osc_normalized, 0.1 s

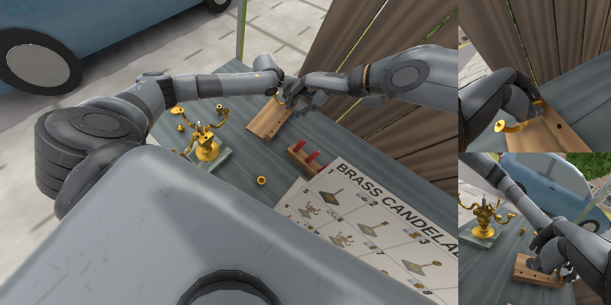R 459 14 233, -18 21 -96, 35 93 14, 17, tips 17 30 124, 25 64 125, 6 64 124, -13 40 67. L 658 33 71, -3 -39 -92, -91 38 -14, 17, tips 17 -30 123, 25 -64 125, 6 -64 125, -13 -40 67. Base. Head 30 65. Camera 103 30 584, 36 21 -91, 50 -87 0

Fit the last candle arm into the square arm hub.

[0.000, 0.000, 0.000, 0.000, 0.000, 0.000, 0.64, 0.000, 0.000, 0.000, 0.000, 0.000, 0.000, 0.000, 0.000, 0.000, 0.000, 0.000, 0.000, 0.000, 0.000, 0.000, 0.000, 0.000, 0.000, 0.65, 0.000, 0.000, 0.000, 0.000, 0.000, 0.000, 0.000, 0.000, 0.000, 0.000, 0.000, 0.000, 0.000, 0.000, 0.000, 0.000, 0.000]
